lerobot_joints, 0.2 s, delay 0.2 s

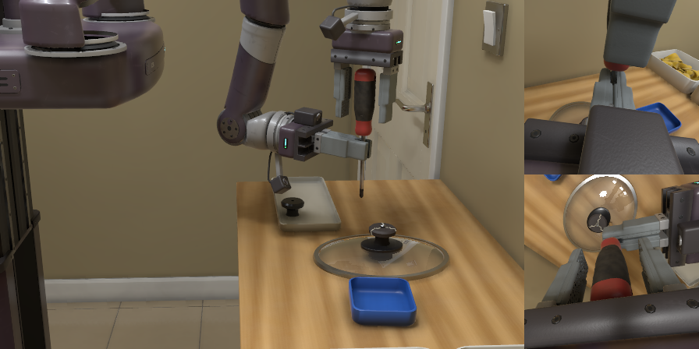R joints -14 31 20 92 0 36 -42, 465 -91 242, -1 0 -100, -82 57 0, 60. L joints -35 71 24 101 1 -103 0, 465 -89 181, 83 -56 -5, -56 -83 0, 5. Torso joints 931. Base. Camera 266 -1125 476, 4 95 -31, 100 -4 0
{"right_j1.pos": -13.8, "right_j2.pos": 31.5, "right_j3.pos": 20.4, "right_j4.pos": 92.3, "right_j5.pos": -0.1, "right_j6.pos": 36.1, "right_j7.pos": -41.7, "right_grip.pos": 64, "left_j1.pos": -35.1, "left_j2.pos": 70.7, "left_j3.pos": 24.2, "left_j4.pos": 100.6, "left_j5.pos": 1.1, "left_j6.pos": -102.7, "left_j7.pos": 0.0, "left_grip.pos": 5, "t1.pos": 931.2, "forward.pos": 0.0, "left.pos": 0.0, "turn_left.pos": 0.0}

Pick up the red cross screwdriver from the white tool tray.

{"right_j1.pos": -13.6, "right_j2.pos": 31.5, "right_j3.pos": 20.4, "right_j4.pos": 92.3, "right_j5.pos": 0.0, "right_j6.pos": 36.2, "right_j7.pos": -41.9, "right_grip.pos": 21, "left_j1.pos": -35.1, "left_j2.pos": 70.7, "left_j3.pos": 24.2, "left_j4.pos": 100.6, "left_j5.pos": 1.1, "left_j6.pos": -102.7, "left_j7.pos": 0.0, "left_grip.pos": 0, "t1.pos": 931.2, "forward.pos": 0.1, "left.pos": 0.0, "turn_left.pos": 0.0}
